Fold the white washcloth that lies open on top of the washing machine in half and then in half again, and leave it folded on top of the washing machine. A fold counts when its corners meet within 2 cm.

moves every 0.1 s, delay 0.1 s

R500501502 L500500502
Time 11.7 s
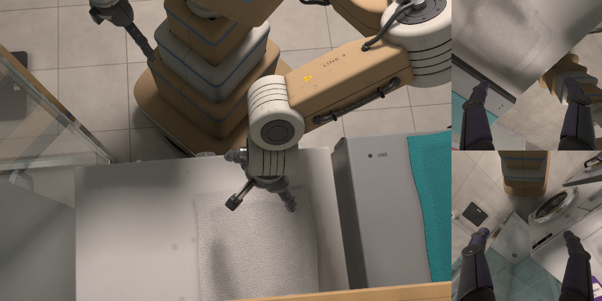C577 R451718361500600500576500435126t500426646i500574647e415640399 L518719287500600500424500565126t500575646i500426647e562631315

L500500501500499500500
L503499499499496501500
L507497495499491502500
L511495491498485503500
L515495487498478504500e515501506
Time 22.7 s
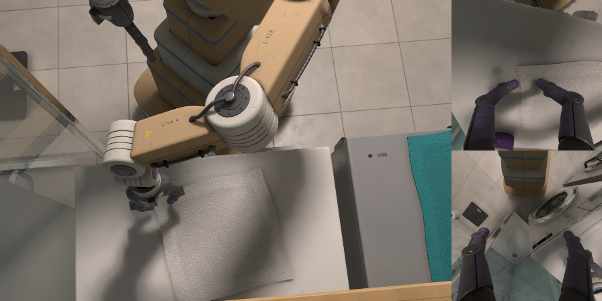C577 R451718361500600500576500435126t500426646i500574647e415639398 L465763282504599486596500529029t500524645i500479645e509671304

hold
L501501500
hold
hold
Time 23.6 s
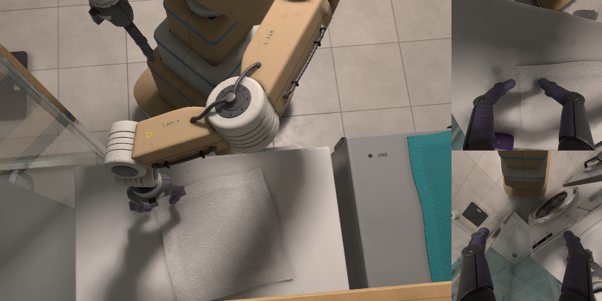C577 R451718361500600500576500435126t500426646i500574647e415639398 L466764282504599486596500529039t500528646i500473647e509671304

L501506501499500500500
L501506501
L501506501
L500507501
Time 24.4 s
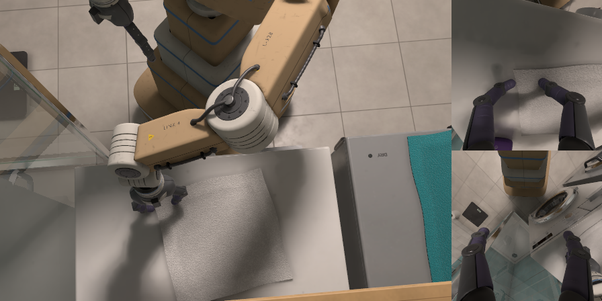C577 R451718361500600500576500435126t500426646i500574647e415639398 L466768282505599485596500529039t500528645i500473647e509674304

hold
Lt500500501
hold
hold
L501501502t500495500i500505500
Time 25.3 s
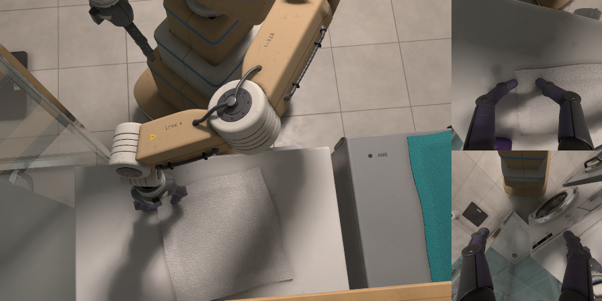C577 R451718361500600500576500435126t500426646i500574647e415639398 L467767283505599485596500529029t500523646i500477647e510674303

L503502502t500494500i500506500
L503502501t500494500i500506500
L503502501t500495500i500506500
L503502502t500495500i500506500
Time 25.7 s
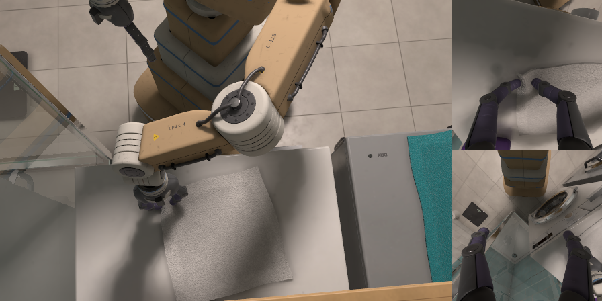C577 R451718361500600500576500435126t500426646i500574647e415639398 L469767283505599485596500529016t500516646i500483647e511673303

L503502502t500495500i500506500
L503502502t500495500i500506500
L503502502t500495500i500506499
L503502502t500495500i500507499
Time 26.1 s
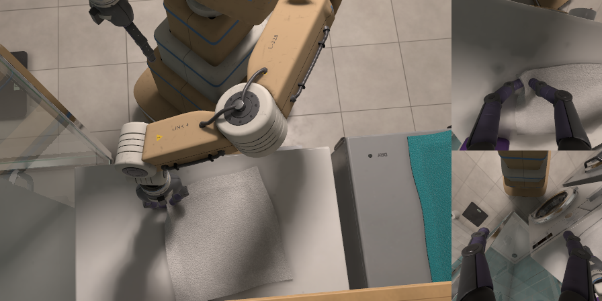C577 R451718361500600500576500435126t500426646i500574647e415639398 L470767283505599485596500529005t500510646i500489648e512673302

L503502502t500499500i500507499
Lt500494497i500512495
Lt500482491i500529485
Lt500473484i500541472
Lt500471482i500543469
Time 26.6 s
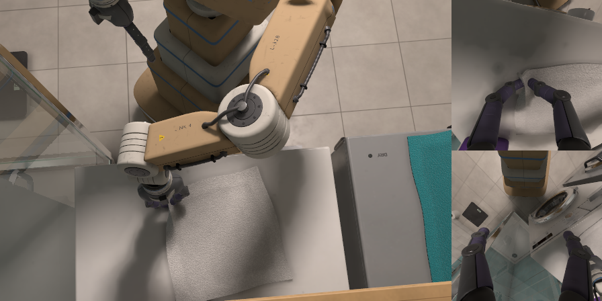C577 R451718361500600500576500435126t500426646i500574647e415639398 L470767284504599485596500529002t500508646i500490647e513673302

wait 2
L505491502498500507500
L510482504496500514500
L514479505495500518500
L514481506495500519500
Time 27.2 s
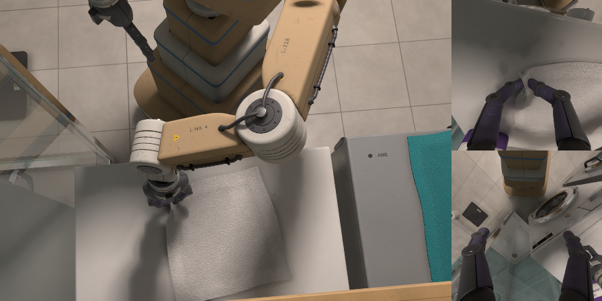C577 R451718361500600500576500435126t500426646i500574647e415639398 L472764284495598482595510529001t500508646i500491647e523671298

L515484507495500519500
L516487507495501518500
L518489508495501517500
L518491508495500517500i500542469
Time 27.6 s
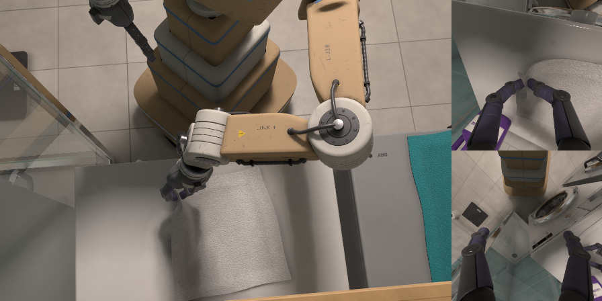C577 R451718361500600500576500435126t500426646i500574647e415639398 L478757286469592475589537527001t500508645i500490647e548671296

L519492509495500518500
L521493509495500518500
L523494510495500518500
L524496511495500519500
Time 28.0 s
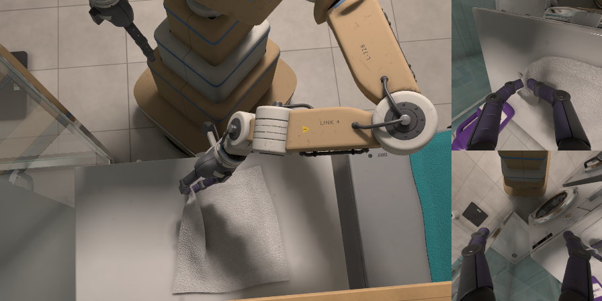C577 R451718361500600500576500435126t500426646i500574647e415639398 L485752289448580469577559523001t500507645i500490647e573676303

L526500511495501519500
L529504510494500519500
L530509510494500518500
L531516510494500517500
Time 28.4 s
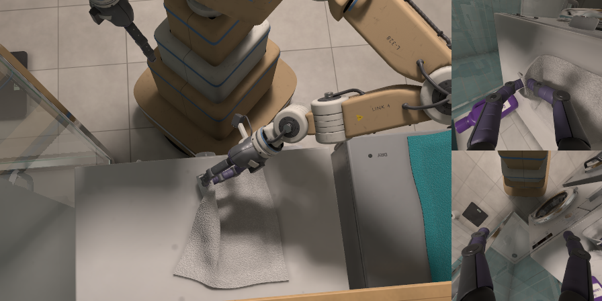C577 R452718361500600500576500435126t500426646i500574647e415639398 L496752293430561464559579519000t500507645i500490647e593679317

L531522510494500515500
L526524510495500512500
L515516508497501508500e491518495
L505507505e498509500
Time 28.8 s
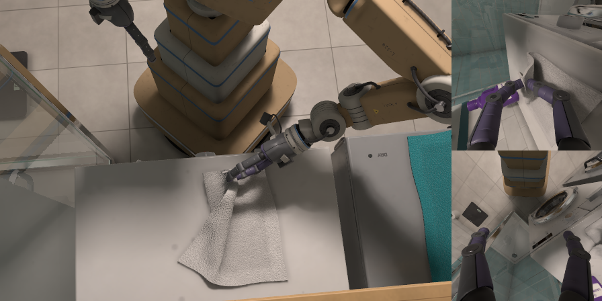C577 R451718361500600500576500435126t500426646i500574647e415639398 L508759296419543459542590513000t500507645i500490647e593683318

hold
hold
hold
hold
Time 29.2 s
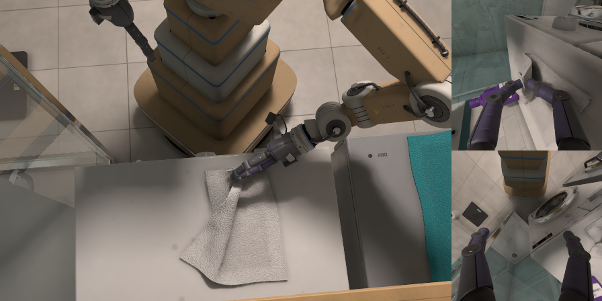C577 R451718361500600500576500435126t500426646i500574647e415639398 L509760297418540460539591512000t500507645i500490647e593686318

hold
hold
L499501502
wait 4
L505496503500501500500e509495506
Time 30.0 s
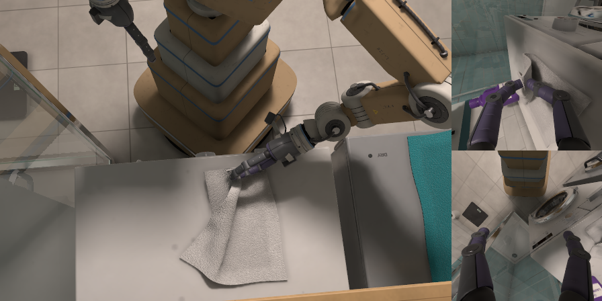C577 R451718361500600500576500435126t500426646i500574647e415639398 L509760297418540460539591512000t500507645i500490647e593686318

L510493505500503500500
L513494507500505500500
L513499507500505500500
L513507507500505500500
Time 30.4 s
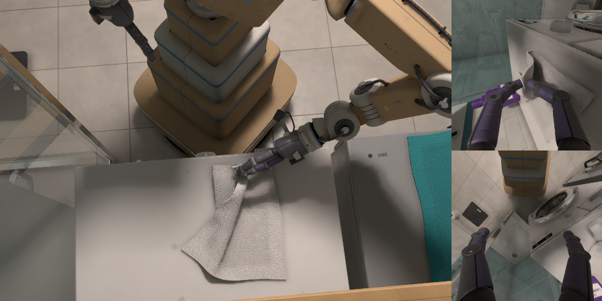C577 R451718361500600500576500435126t500426646i500574647e415640399 L513758299416540463540591510000t500507645i500490647e597682321

L511511506500504500500
L507509504500503500500
hold
hold
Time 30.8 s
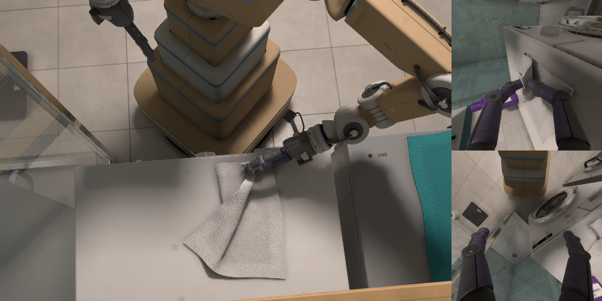C577 R451718361500600500576500435126t500426646i500574647e415640399 L517761301414541468540591508000t500507645i500490647e597682321

hold
hold
L499491502
L499481502
L501476503499501500500
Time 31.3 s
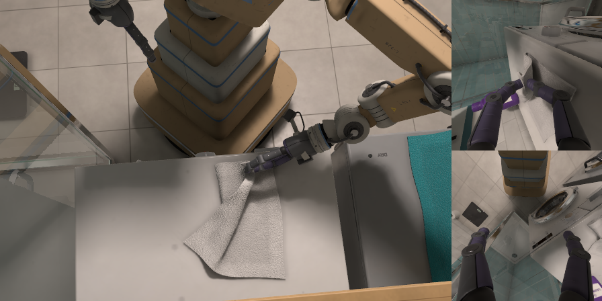C577 R451718361500600500576500435126t500426646i500574647e415640399 L517759301414541468540591508000t500507645i500490647e597681322

L503479504499502500500
L506495504500503500500
L509511505500503501500
L509522505500503501500
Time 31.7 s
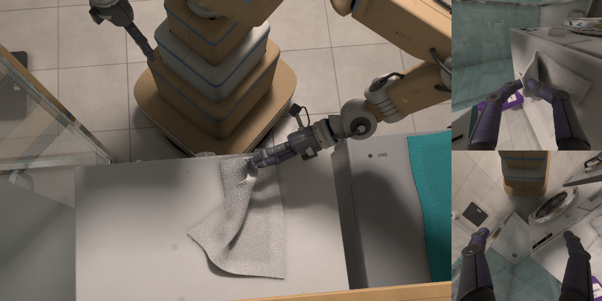C577 R451718361500600500576500435126t500426646i500574647e415640399 L518754302414541470540591507000t500507645i500490647e601674327

L508523503500503500500
L505516502
hold
hold
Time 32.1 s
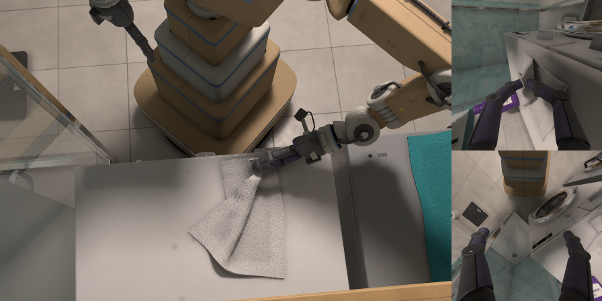C577 R451718361500600500576500435126t500426646i500574647e415640399 L521761303413540473540591506000t500507645i500490647e598680323

hold
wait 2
L500499501t500476486i500538474
L500497501t500493495i500518489
L499495501t500514500i500492498
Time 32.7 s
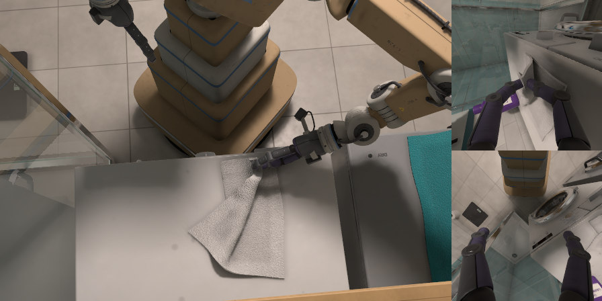C577 R451718361500600500576500435126t500426646i500574647e415640399 L521761303413540473540591506000t500507645i500490647e598680323

L500495502t500521501i500482499
Lt500522502i500479500
L500500501500500499500t500512501i500485501
L503500501500500493500t500503500i500495500
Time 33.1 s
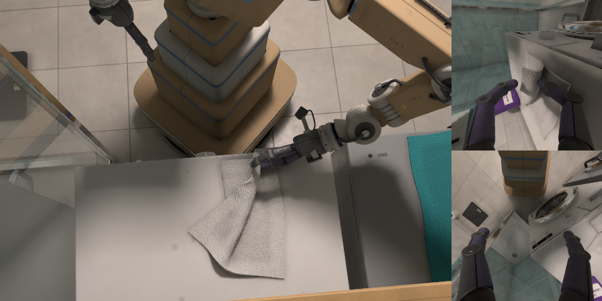C577 R451718361500600500576500435126t500426646i500574647e415640399 L521759303413541473541591506038t500528646i500474646e599678324

L507498501501500486500t500499500
L511497502501500483500i500501500
L513496502501500482500t500499500e508471516
L515495502501501482500
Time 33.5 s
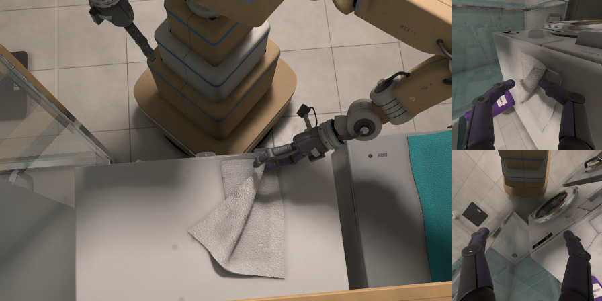C577 R451718361500600500576500435126t500426646i500574647e415640399 L525759303422556473557582507041t500529646i500472646e603671329

L515492502500502482500
L507486499497505485500
L498482495494510486500
L488483490493513488500
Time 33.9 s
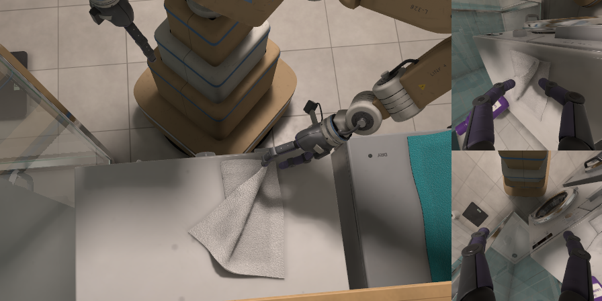C577 R451718361500600500576500435126t500426646i500574647e415640399 L529754303436573475575566502040t500529646i500472646e605660335

L481487485493513488500
L474491479493513488500
L469495475493513488500
L465499472492513488500
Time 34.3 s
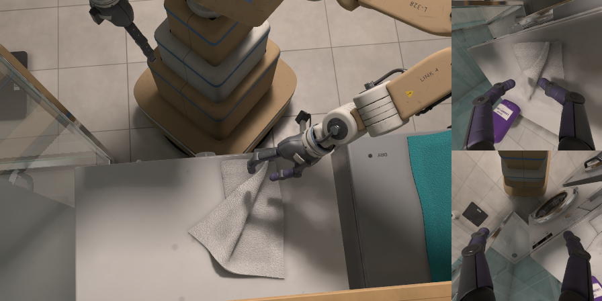C577 R451718361500600500576500435126t500426646i500574647e415640399 L521750295445581478583552480040t500529646i500472646e603660331

L463501471492513488500
L462504470492513488500
L462507470492513488500
L463510473492513488500
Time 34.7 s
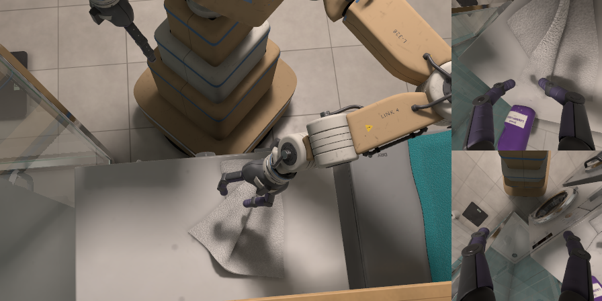C577 R451718361500600500576500435126t500426646i500574647e415640399 L506751282454586479585535459040t500529646i500472646e591679315

L464512475492513487500
L468515478492513487500e446516477
L473517482492513487500e454504482
L482517487491513488500e463500488
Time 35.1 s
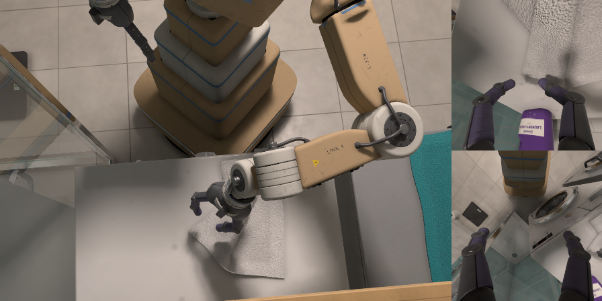C577 R451718361500600500576500435126t500426646i500574647e415640399 L492756272465591478579516441040t500529646i500472646e569692303

L488517492492512488500e473499492
L495511497495508493500e484499496
L498504500497503497500e494498498
hold
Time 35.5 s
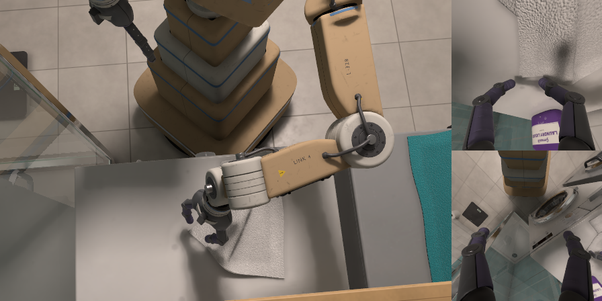C577 R451718361500600500576500435126t500426646i500574647e415640399 L488761268474593474571501430040t500529646i500472646e557692299

hold
L501501501
L501503500
L501505500
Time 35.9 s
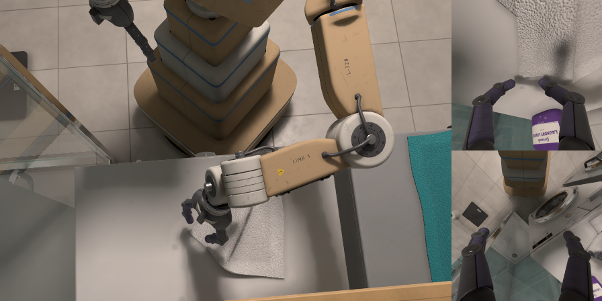C577 R451718361500600500576500435126t500426646i500574647e415640399 L488761268474593473571500430040t500529646i500472646e557692299

L501506501
L502506501
L502506500500501500500
L501506500
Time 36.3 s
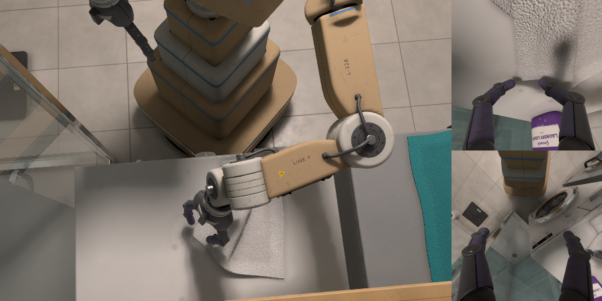C577 R451718361500600500576500435126t500426646i500574647e415640399 L489763268474593473571500430040t500529646i500472646e557692300

L501506501
L501506501
L501506501
L500506501
